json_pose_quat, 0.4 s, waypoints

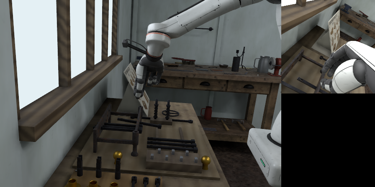R 644 -146 204, 18 2 -98, 11 -99 0, 15, tips 21 48 177, 34 85 178, 9 84 178, -14 57 94, -30 56 84. Base. Camera 476 891 481, 15 -96 -26, -98 -16 5
{"arm": {"position": [0.644, -0.146, 0.204], "rotation": [0.003, -0.994, -0.057, -0.090], "gripper": 0.015, "thumb": [0.021, 0.048, 0.177], "index": [0.034, 0.085, 0.178], "middle": [0.009, 0.084, 0.178], "ring": [-0.014, 0.057, 0.094], "little": [-0.030, 0.056, 0.084]}, "base": [0.000, 0.000, 0.000]}

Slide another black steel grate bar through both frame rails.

{"arm": {"position": [0.669, -0.145, 0.117], "rotation": [0.003, -0.994, -0.052, -0.101], "thumb": [0.022, 0.048, 0.177]}}
